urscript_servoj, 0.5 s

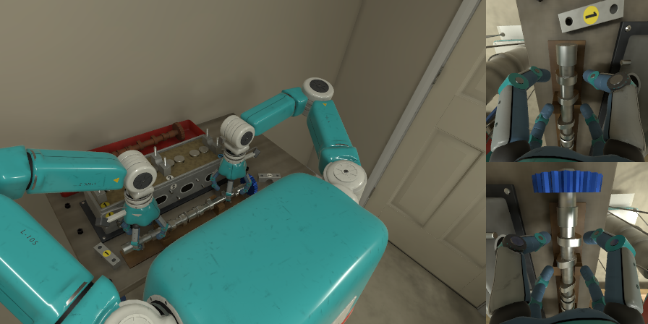R joints 95 61 -76 133 99 -83 -42, 329 -172 70, 1 -1 -100, -68 73 -1, 60, tips 0 -37 123, 37 0 123, 0 37 123, -37 0 123. L joints 118 49 -100 126 -73 64 136, 336 108 69, 0 0 -100, 73 69 0, 60, tips 0 37 123, 37 0 123, 0 -37 123, -37 0 123. Torso joints 335. Base. Camera -132 300 732, 52 -57 -64, -66 -74 12
servoj([1.6507, 1.0724, -1.3335, 2.3280, 1.7310, -1.4509, -0.7291]) # right
rq_move(133) # right
set_thumb([0.000, -0.037, 0.123]) # right
set_index([0.037, 0.000, 0.123]) # right
set_middle([0.000, 0.037, 0.123]) # right
set_ring([-0.037, 0.000, 0.123]) # right
servoj([2.0538, 0.8614, -1.7377, 2.1976, -1.2679, 1.1169, 2.3669]) # left
rq_move(133) # left
set_thumb([0.000, 0.037, 0.123]) # left
set_index([0.037, 0.000, 0.123]) # left
set_middle([0.000, -0.037, 0.123]) # left
set_ring([-0.037, 0.000, 0.123]) # left
set_torso([0.335])
set_base([0.000, 0.000, 0.0000])

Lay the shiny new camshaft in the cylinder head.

servoj([1.6087, 1.0559, -1.3634, 2.3334, 1.6645, -1.4287, -0.7189]) # right
rq_move(137) # right
set_thumb([0.000, -0.034, 0.123]) # right
set_index([0.034, 0.000, 0.123]) # right
set_middle([0.000, 0.034, 0.123]) # right
set_ring([-0.035, 0.000, 0.123]) # right
servoj([2.0177, 0.8342, -1.7676, 2.2019, -1.3330, 1.0829, 2.3998]) # left
rq_move(137) # left
set_thumb([0.000, 0.034, 0.123]) # left
set_index([0.035, 0.000, 0.123]) # left
set_middle([0.000, -0.034, 0.123]) # left
set_ring([-0.034, 0.000, 0.123]) # left
set_base([0.000, 0.000, 0.0002])
